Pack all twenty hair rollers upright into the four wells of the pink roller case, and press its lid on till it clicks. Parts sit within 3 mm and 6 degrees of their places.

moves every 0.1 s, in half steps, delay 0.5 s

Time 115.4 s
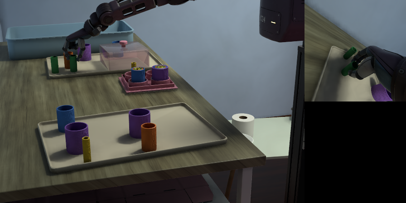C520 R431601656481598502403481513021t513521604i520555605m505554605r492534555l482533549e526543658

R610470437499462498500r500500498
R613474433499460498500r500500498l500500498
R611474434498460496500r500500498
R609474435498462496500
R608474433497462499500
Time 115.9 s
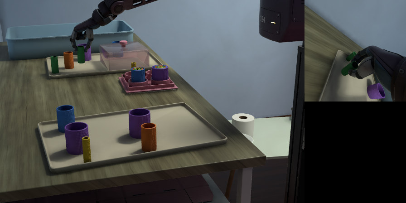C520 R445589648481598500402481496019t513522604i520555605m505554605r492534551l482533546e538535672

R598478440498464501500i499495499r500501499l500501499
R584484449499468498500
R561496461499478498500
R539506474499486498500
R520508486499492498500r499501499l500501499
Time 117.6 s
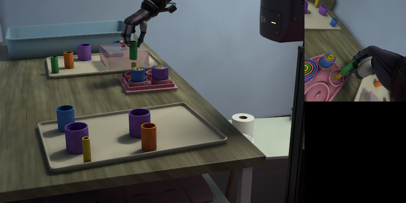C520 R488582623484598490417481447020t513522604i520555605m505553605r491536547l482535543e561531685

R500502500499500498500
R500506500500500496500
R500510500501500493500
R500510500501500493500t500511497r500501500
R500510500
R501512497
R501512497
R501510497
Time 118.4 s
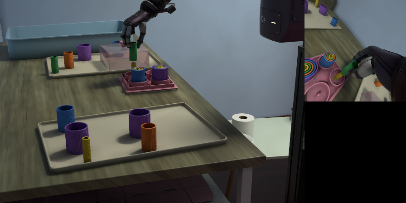C520 R488583623487599490417484447020t513522604i520555605m505553605r491536547l482535543e560532685

R501510497
R501510497
R501512497
R501512497
R500512500
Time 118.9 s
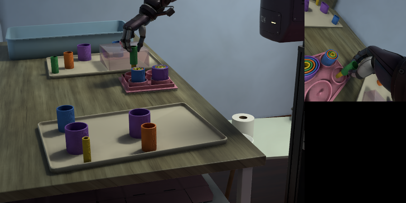C520 R488586623489599490416485447019t513522604i520555605m505553605r491536547l482535543e560532685

R500510500
R501510497
R501510497
R501512497
R501512497
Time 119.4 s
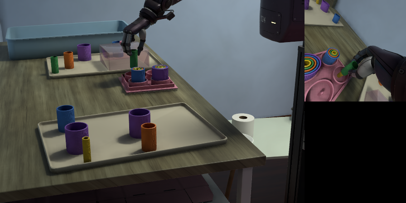C520 R488589623489599490416485447019t513522604i520555605m505553605r491536547l482535543e559533684

R501510497
R501510497
R501512497
R502512499
R500510500
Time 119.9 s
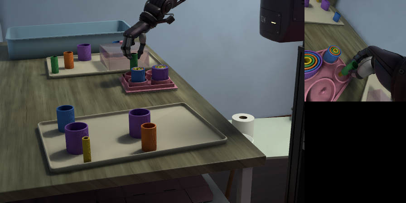C520 R488592623489599490416485447019t513522604i520555605m505553605r491536547l482535543e558533684

R499510498
R501512497
R501512497
R502510499
R502510499
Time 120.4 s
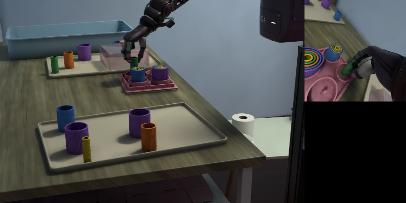C520 R488595623489599490416485447019t513522604i520555605m505553605r491536547l482535543e558534684

R501508497
hold
hold
Rt500510498m499496499
R500502500t500505499i500498499m500498499
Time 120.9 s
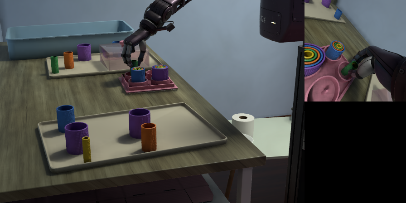C520 R488598623489599490416486447019t513522604i520555605m505553605r491536547l482535543e557534683

Rt500499500i500501500m500501500
R501502497t500498500i500503500m501503500
Rt500496500i500505500m500504500
Rt500492500i500508500m500510500r500500501l500500501
Rt500494500m500508500r500498505l501498504
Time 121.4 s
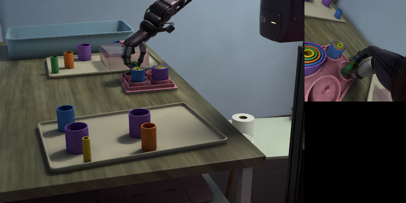C520 R487599623489599490416485447020t513522604i520555605m505554605r491536547l482535543e556535683

Rt500497500r500499503l500499503
Ri500501500m500501500r500499505l501499505
Rr500500503
R501494497t500495500i500505500m500505500r500500502l501499503
R501474497t500483500i500517500m500517500r500500502
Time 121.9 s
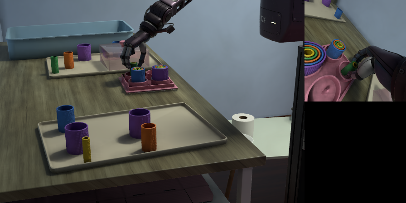C520 R488599623489599490416485447034t513516604i520562605m505562605r491536548l481535543e556535683

R500452496l500500501
R504436474502498499500
R506430445501496497500r500499501
R507454409503494497500e447496476
R507484385505492498500e421502457
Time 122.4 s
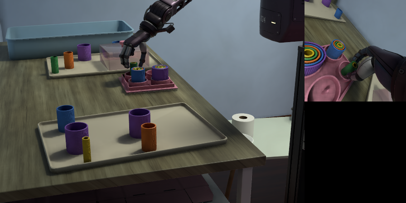C520 R487597623489599490416485447050t512509605i520571606m506571606r491535554l482533549e557534683

R507498371505492498500e408508443
R509500371503492497500e406510428
R510500372503492497500
R510500372504490498500
R509502371504490498500
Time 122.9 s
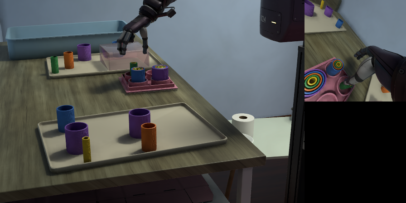C520 R489585606491599492418488443071t512497604i520581605m505581605r491534556l482533550e547533679

R510502372503492497500
R511502374503492497500
R511502374504492498500e452502384
R510500372504492498500e461498381
R510500372504490498500e472500376
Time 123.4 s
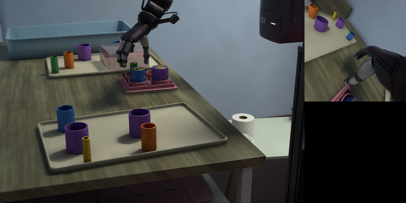C520 R491585576494600495422492437071t512497604i520581605m505581605r491534556l482533550e528535661

R511502374501490497500e484502378
R512502376501492497500
R511508389502492499500
R508514411502494499500
R505524443500496500500
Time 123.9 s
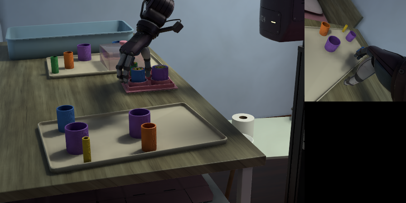C520 R493586539498600499428498431071t512497604i520581605m505581605r491534556l482533550e511537624

R503528477
R500520496
hold
hold
hold
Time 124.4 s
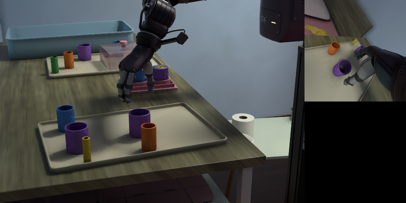C520 R496589513501600501432501427071t512497604i520581605m505581605r491534556l482533550e512539598

hold
R503500501
R503500503
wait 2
R502498499
hold
